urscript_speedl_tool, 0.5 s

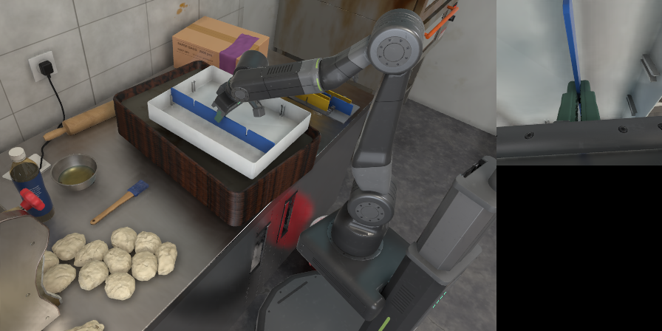R -23 745 972, -34 91 25, -60 0 -80, 4. Base. Camera 1766, 6 69 72, 100 -8 0

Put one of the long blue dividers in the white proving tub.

speedl(in_tool([0.009, 0.000, 0.021, 0.00, 0.00, 0.00]), a=5)
rq_move(212)
set_base([0.000, 0.000, 0.000])
